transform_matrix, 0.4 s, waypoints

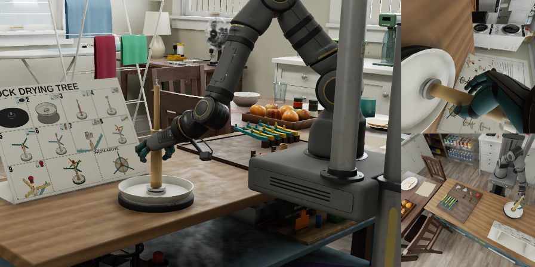R 396 279 112, 64 -38 -66, 52 85 1, 38, tips 13 14 105, 18 65 105, 3 65 105. Base. Camera -724 1235 495, 69 -69 -21, -70 -71 2
matrix: -0.559 0.522 0.644 0.396 0.353 0.853 -0.384 0.279 -0.750 0.013 -0.661 0.112; gripper: 0.038; thumb: 0.013 0.014 0.105; index: 0.018 0.065 0.105; middle: 0.003 0.065 0.105
base: 0.000 0.000 0.000

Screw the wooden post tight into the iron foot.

matrix: -0.658 -0.140 0.740 0.393 -0.090 0.990 0.108 0.274 -0.747 0.005 -0.664 0.110; index: 0.018 0.064 0.105
